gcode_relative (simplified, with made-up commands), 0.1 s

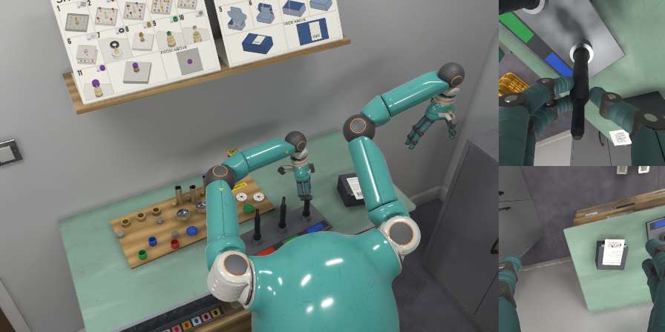R 341 -490 405, 0 0 -100, 0 100 0, 126, tips 0 -75 146, 12 74 147, -12 74 147. L 459 -138 142, -12 -21 -97, 89 -46 -1, 14, tips 0 16 145, 12 -16 146, -12 -14 146. Base. Camera -671 374 1376, 72 -19 -67, -26 -96 -1

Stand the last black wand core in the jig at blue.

T2 G91 G1 X-0.5 Y4.0 Z14.2 A0.0 B0.0 C0.4 S21.0
T2 M100 (thumb) 0.0 1.7 0.1
T2 M100 (index) 0.0 -1.8 0.1
T2 M100 (middle) 0.0 -1.8 0.1
